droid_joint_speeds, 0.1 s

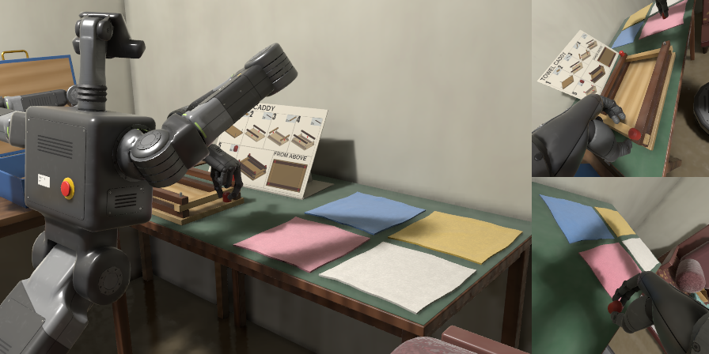R joints 131 17 -114 130 -78 98 -7, 346 -127 877, 0 0 -100, 33 -94 0, 15, tips 14 30 125, 25 60 126, 7 59 125, -10 43 56, -22 41 51. L joints 84 103 -67 126 112 -60 -25, 353 360 905, 0 0 -100, -71 71 0, 38, tips 15 -20 124, 24 -73 125, 6 -73 125, -10 -41 66, -21 -39 59. Torso joints 181. Base. Camera -675 -1133 1349, 73 62 -29, 64 -77 -3

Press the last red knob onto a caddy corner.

[0.03, -0.32, 0.25, -0.19, 0.10, 0.08, -0.18, 0.99, 0.015, 0.003, -0.007, 0.000, 0.000, 0.000, 0.000, 0.000, 0.000, 0.000, 0.000, 0.000, -0.004, 0.010, 0.000, 0.00, 0.00, 0.00, 0.00, 0.00, 0.00, 0.00, 0.60, 0.000, 0.000, 0.000, 0.000, 0.000, 0.000, 0.000, 0.000, 0.000, 0.000, 0.000, 0.000, 0.000, 0.000, 0.000, 0.000, 0.000, 0.000, 0.00]
